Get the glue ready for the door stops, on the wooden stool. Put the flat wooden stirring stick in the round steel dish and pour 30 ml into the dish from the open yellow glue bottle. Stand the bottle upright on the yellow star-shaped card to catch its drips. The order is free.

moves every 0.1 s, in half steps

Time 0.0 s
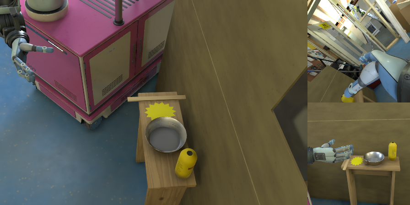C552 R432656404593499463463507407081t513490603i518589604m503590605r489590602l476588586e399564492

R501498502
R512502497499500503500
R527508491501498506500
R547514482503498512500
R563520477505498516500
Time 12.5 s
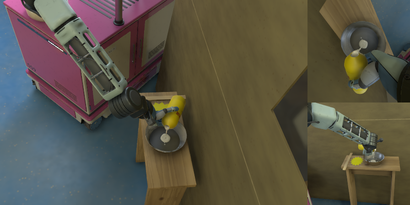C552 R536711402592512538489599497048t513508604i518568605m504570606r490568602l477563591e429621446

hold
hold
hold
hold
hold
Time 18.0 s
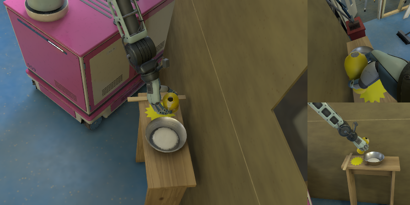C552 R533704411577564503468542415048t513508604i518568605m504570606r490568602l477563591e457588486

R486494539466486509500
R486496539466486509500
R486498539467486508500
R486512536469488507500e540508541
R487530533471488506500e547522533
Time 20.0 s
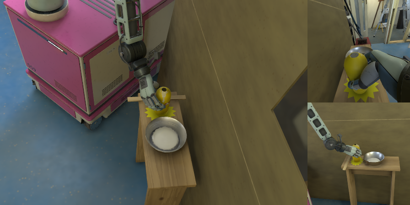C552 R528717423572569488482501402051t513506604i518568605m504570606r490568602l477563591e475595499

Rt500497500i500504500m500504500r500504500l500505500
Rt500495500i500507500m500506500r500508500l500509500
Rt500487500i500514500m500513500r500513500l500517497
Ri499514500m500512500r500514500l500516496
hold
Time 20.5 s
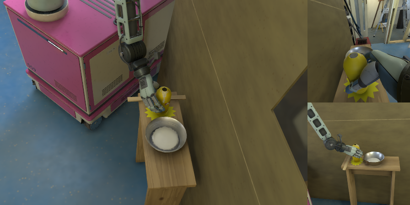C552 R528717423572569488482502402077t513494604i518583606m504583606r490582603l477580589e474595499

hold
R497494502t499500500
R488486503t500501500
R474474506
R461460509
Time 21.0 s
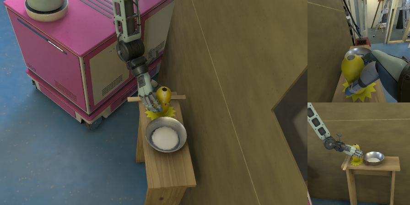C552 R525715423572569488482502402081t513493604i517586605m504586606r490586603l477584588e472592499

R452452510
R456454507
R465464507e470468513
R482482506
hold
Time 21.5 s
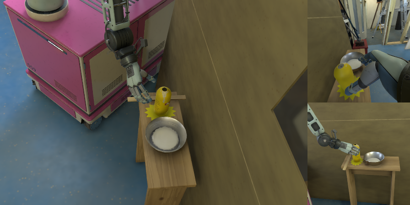C552 R516705425572569488482502402081t513493604i517586605m504586606r490586603l477584588e463583501

hold
hold
hold
hold
hold
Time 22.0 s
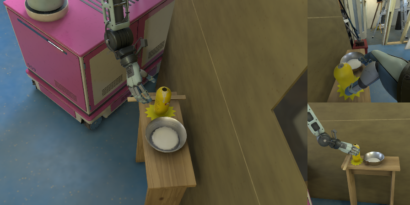C552 R516705425572569488482502402081t513493604i517586605m504586606r490586603l477584588e463583501

hold
hold
Rl500499501
Rt500499500i499501500m500492500r500496500
Rt500498500i498502499m500471491r500479497l501487504
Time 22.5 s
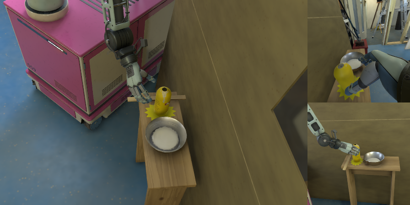C552 R516705425572569488482502402080t513493604i517586605m504585606r490586603l477584588e463583501

Rt500497500i496503499m501455472r501453480l504464499
Rm502461460r502453459l506451478
Rm502479466r501471459l504464462
Rt500499500r500492473l501485465
Rr500499492l500498482
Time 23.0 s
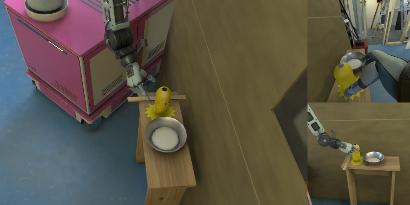C552 R516705425572569488482502402060t513490603i513589604m505537566r491534562l482532563e463583501

Rm500500498r500500498l500500493
Rr501500498
R499500503499498503500t500509500i499491499r501500497
R498506508501494509500t500511497i499484491
R497514515500490516500t500512494i500484489r500500499
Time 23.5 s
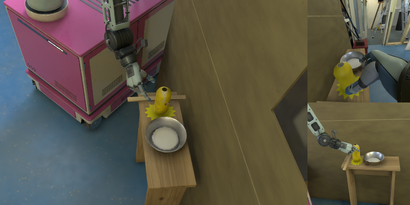C552 R515706426570571490484501401049t513497604i512579603m505537562r492534556l482532551e464583502

R496520521499488522500t500513487i500489488
R494526525499486526500t500512489i501490494
R493528527498484529500t500511493i500496498
R495532531499482531500i500496499
R495536531500480532500i500499500
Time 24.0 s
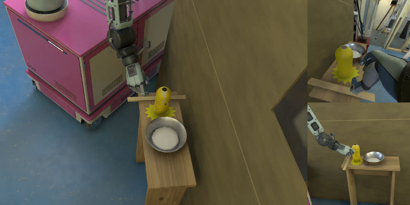C552 R514714433551586498498498400025t513514591i513565592m505537562r492534556l482532551e469584506

R498540529501482530500t500502499i500496499m500500499r500500499l501500499
R505546527500484528500t500500499i500498500m499500500r500500499
R510550524499488522500t500501499i500497499m500500499
R513544513500494512500t501506499i501493498m500500498r500500498l500501498e532532502
R513532506t501500500i500499500m501500500r500500501l500501500e519524493
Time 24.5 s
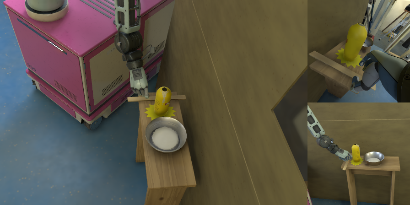C552 R514726439532595503511500401021t513516590i514562591m505537562r492534555l482532550e478592510

R506514503i500502501m500500501r500500501l500500501e510512497
R501502502498500501500t500497501e503504501
Re500498500
hold
hold
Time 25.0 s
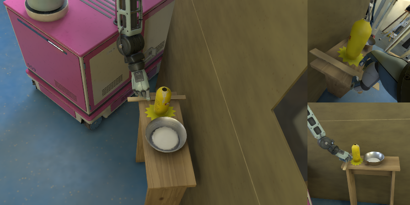C552 R515729439530595503511500401022t514516591i514562591m505537562r492534556l482533550e479593510

hold
hold
hold
hold
hold
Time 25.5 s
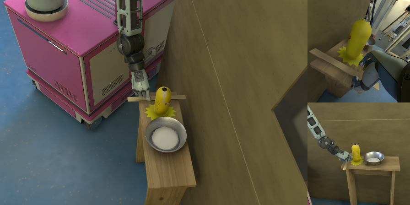C552 R515729439530595503511500401022t514515591i514562591m505537562r492534556l482533550e479593510

hold
R499512498502498499500
R500524496
R500528496
R500524500
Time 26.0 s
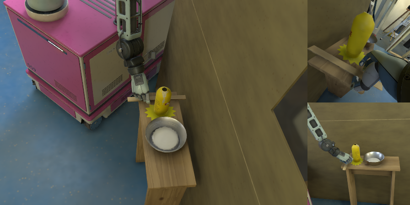C552 R515733438531595504512500401022t514515591i514562591m505537562r492534556l482533550e480596506

R498514501
hold
hold
hold
hold
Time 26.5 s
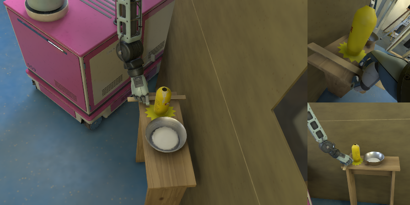C552 R515736438531595504512500401022t514515591i514562591m505537562r492534556l482533550e481598505

hold
R500500500
hold
R499502503
hold
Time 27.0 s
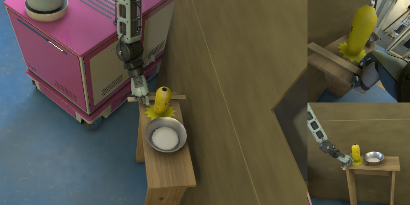C552 R515736438531595504512500401022t514515591i514562591m505537562r492534556l482533550e481598505

hold
R500498500
hold
hold
hold
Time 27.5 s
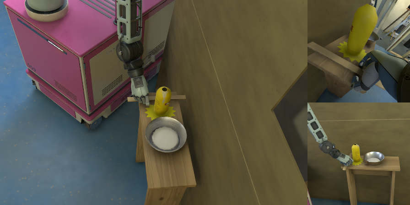C552 R515736438531595504512500401022t514515591i514562591m505537562r492534556l482533550e481598505

Rt500505500i500496500
Ri500495500
hold
Rt501503499i501495500
Rt501502500i501495500
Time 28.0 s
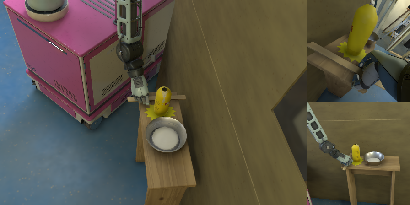C552 R515736438531595504512500401014t514520591i514557591m505537562r492534556l482533550e481598505

Ri501495500
Rt500502500i500495500
Rt500503500i500495500
Ri499500500
R499500503t500502499i501498499l500500499
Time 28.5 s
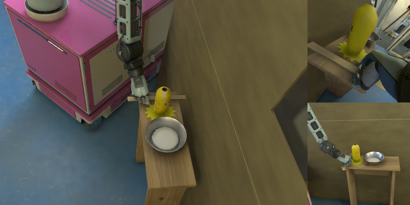C552 R515736438531595504512500401009t514523591i515552592m505537562r492534556l482533550e481598505

Rt500504498i501496497m500500497r500500498l500500498
R500500500i501495497l501500498
Rt500504499i501494498r500500497l501500498
Rm500500497l501500498
Rr500500498
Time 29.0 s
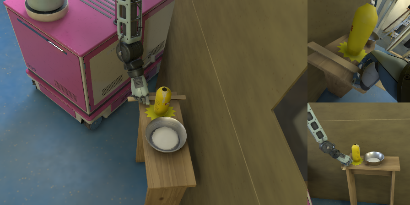C552 R515736438531595504512500401008t515524591i515552592m505537559r492533553l483533548e481598505

R499500503t500504498m500500497r500500498l500500498
hold
Rm500500498r500500498l500500498
hold
Rm500500498r500500498l500501498
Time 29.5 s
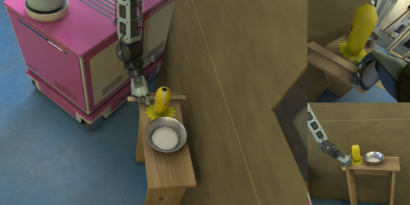C552 R515736438531595504512500401008t515524590i515552592m505537555r492533550l482533545e481598505

hold
R500496500
R501490502m500501498r500501499l500501499
R501484502
R499478503
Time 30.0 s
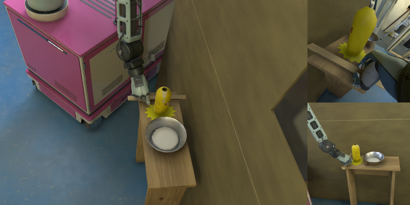C552 R515735438531595504512500401009t515524591i515552592m505538553r492534548l482534543e481597505

R498470501
R500452500i501493497r499501499
R500436500
R500418500
R501406502
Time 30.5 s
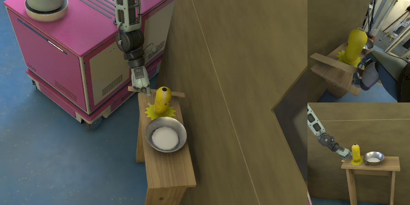C552 R515721438531595504512500401009t515524591i515552592m505538552r491535547l482535543e473587510

R499402503
R498400501
R497402495
R496408486499502503500
R492422463500504504500
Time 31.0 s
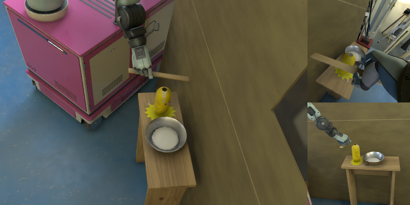C552 R515695437530595504511500401009t515524591i515552592m505538552r491535547l482535543e460572520

R487440438500508507500
R480466419499512510500
R481486412499512510500
R478496406499512510500
R476500405499512510500
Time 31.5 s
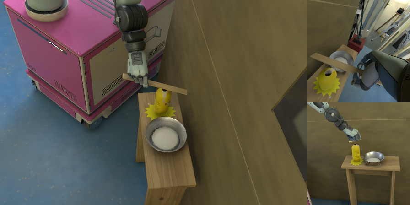C552 R509687415522597501502501400008t515524591i515552592m505538552r491535547l482535543e462575515

R481508412499512510500
R480518414499512510500
R483542431498510508500
R488568452499506505500
R495582475499504503500
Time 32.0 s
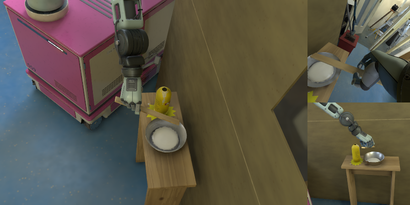C552 R504696394514599499492500400009t515524591i515552592m505538552r491535547l482535543e471589502

R496578493
R498564501
R499544503
R502524503
hold
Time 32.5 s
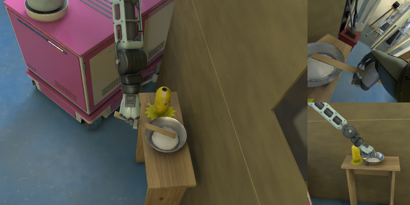C552 R504712393514599499492500400009t515524591i515552592m505538552r491535547l482535543e476597497

hold
hold
R504514502500500496500
R508532502499502494500
R508536502500502496500
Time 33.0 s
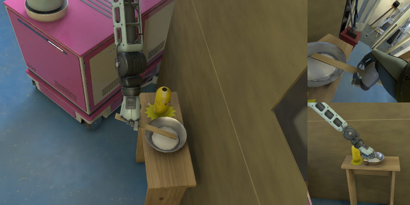C552 R505716393516599498491500400009t515524591i515552592m505538552r491535547l482535543e476599495

R508528502
R505520501499500498500
R506516503
R504508502
hold
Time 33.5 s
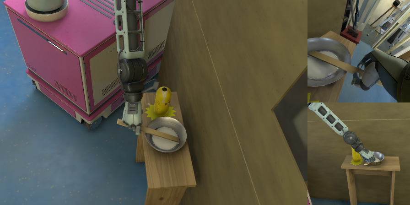C552 R507722394517598498491500400009t515524591i515552592m505538552r491535547l482535543e479603494

hold
hold
Rt500502499i500496498r500501500
Rt500501500i500499500r500501500
Rt500499500i500501500r500499500
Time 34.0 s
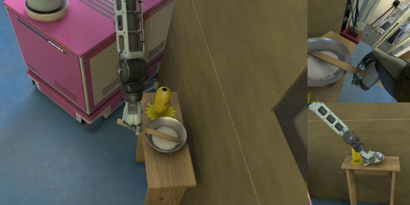C552 R507722394517598498491500400009t515524591i515552592m505538552r491535547l482535543e479603494

Rt500497500i500503500r500499500
Rt500495501i500504500
Rt499491500i499511500m500499503r500500502l500499502
Rt499491500i499511499m500500505r500499505l500499504
Rt499494500i499509499m500500506
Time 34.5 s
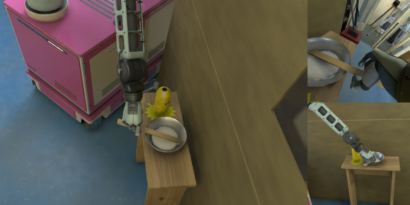C552 R507722394517598498491500400019t514517591i515559592m505537554r492534549l482534544e479603494

Rt499498499i499504499m500500505
Rm500500504r500500502l500500501
Rm500499504r500500502l500500501
Rl500500501
Rr500500502l500500501
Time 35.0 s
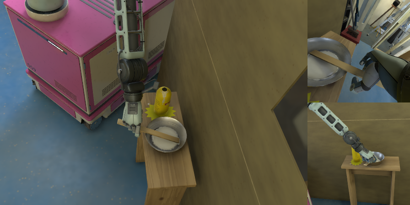C552 R507722394517598498491500400025t513513590i514565591m505537562r492533554l481533548e479603494

Rl500500501
Rl501500501
R498492501t500495502i499506503
R496476500t499490509i499514512l501500501
R491454501501500497500t500485513i499521513
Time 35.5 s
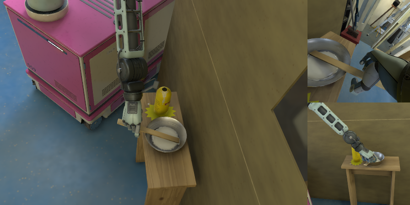C552 R507720393517598498491500400032t513509593i513572596m505536562r492533555l482533549e478602494

R481434504499500491500t499483511
R468424505498500485500t501488506l500499501
R452422505497500476500t500494501
R443424506498500469500t500498500
R446434506497500467500
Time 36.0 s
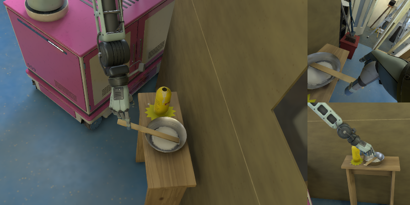C552 R499703394531595497490500400056t513493604i512586605m505536562r492533555l482533550e455583490

R453444507497500472500
R465456504498500478500
R477470504498500485500
R490486503
hold
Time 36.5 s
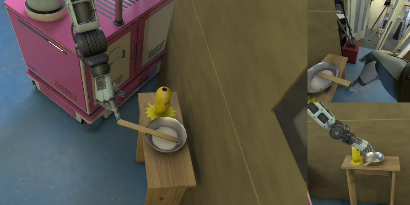C552 R490692395550586495490500400057t513492604i512586605m505536562r492533555l482532550e433575485

hold
R498498501
hold
hold
hold
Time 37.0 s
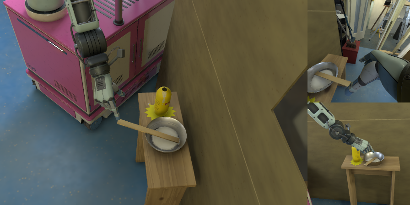C552 R489692395550586495490500400057t513492604i512586605m505536562r492533555l482532550e432575485

hold
hold
hold
hold
hold
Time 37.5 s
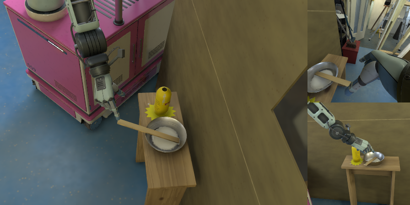C552 R489692395550586495490500400057t513492604i512586605m505536562r492533555l482532550e432575485

hold
hold
hold
hold
hold
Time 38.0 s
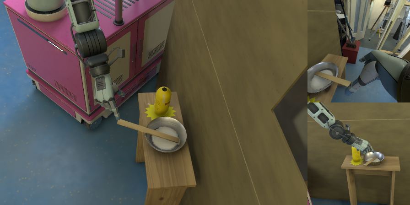C552 R489692395550586495490500400057t513492604i512586605m505536562r492533555l482532550e432575485

done
